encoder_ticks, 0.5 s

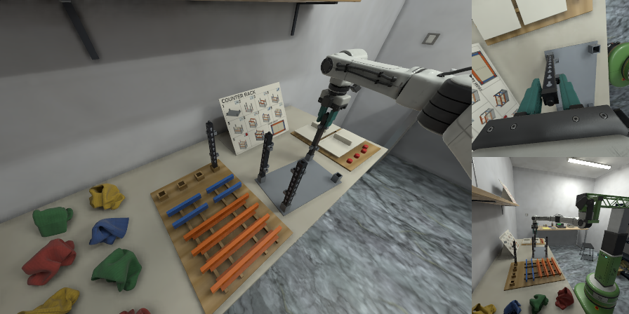R joints 73 90 -91 58 90 -88 -96, 767 -529 233, 1 0 -100, -99 16 -1, 34. Torso joints 487. Base. Head -37 43. Camera 508 145 594, 58 -44 -68, -60 -80 0
2878,3067,1010,2706,3074,1042,955,34,487,0,0,2048,1625,2537

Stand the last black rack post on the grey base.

2877,3102,1041,2704,3087,998,955,34,487,0,0,2048,1624,2535
